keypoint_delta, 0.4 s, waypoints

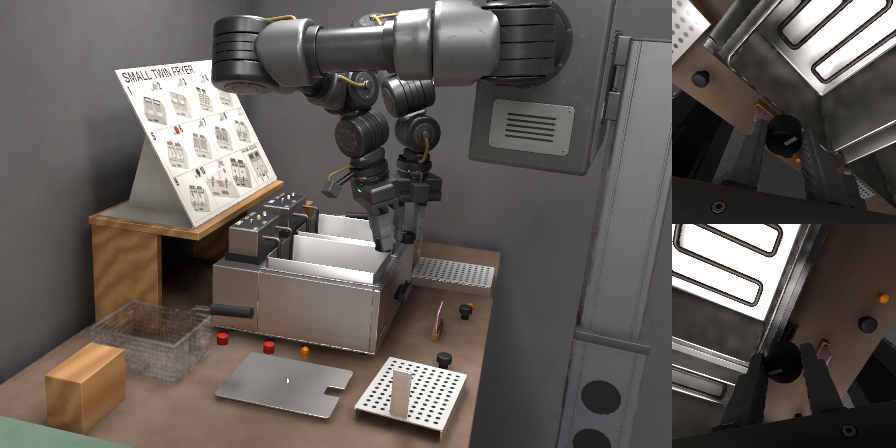R 169 420 1354, 0 100 0, 94 0 34, 29. L 111 399 1238, 26 96 9, -31 0 95, 29. Base. Camera 1378, 2 29 96, 100 -6 0

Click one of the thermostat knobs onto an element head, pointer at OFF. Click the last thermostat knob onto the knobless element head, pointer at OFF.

R357423550526500515474500480 L356446526509499474492499528 B500500500
